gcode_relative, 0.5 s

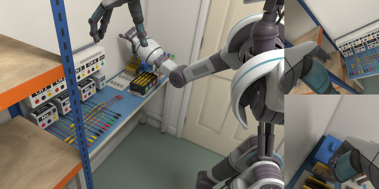R 707 -722 930, 7 -2 -100, -26 -97 0, 0, tips 21 50 153, 31 67 154, 6 68 154. L 495 151 1417, 0 0 -100, -100 0 0, 119, tips 21 14 152, 30 -130 154, 6 -130 154. Base. Camera 273 730 1651, 20 -79 -58, -96 -28 4

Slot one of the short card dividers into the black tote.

T1 G91 G1 X-32.1 Y88.7 Z29.3 A-0.3 B0.2 C0.0 S0.0
